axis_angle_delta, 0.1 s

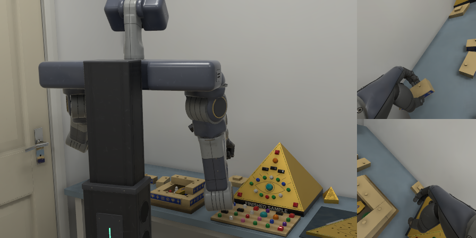R 442 -172 932, 0 0 -100, 100 -1 0, 42, tips 15 18 124, 24 75 125, 6 75 125, -10 41 66, -22 39 59. L 655 316 886, 1 1 -100, -77 64 0, 29, tips 15 -24 124, 24 -68 125, 6 -68 125, -10 -40 59, -21 -39 53. Base. Camera -1164 -520 1423, 94 30 -18, 30 -95 -2

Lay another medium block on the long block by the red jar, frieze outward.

right position: 0.0 0.0 0.0; gripper: 4.2; thumb: 0.0 -0.1 0.0; index: 0.0 0.0 0.0; middle: 0.0 0.1 0.0; ring: 0.0 0.0 0.0; little: 0.0 0.0 0.0
left position: -2.4 -2.2 3.2; rotation: -0.07 0.03 -1.00 5.0; gripper: 1.4; thumb: 0.2 -2.6 -0.8; index: -0.2 1.3 -0.4; middle: -0.1 1.3 -0.5; ring: 0.0 -0.1 -0.1; little: 0.0 -0.1 -0.2
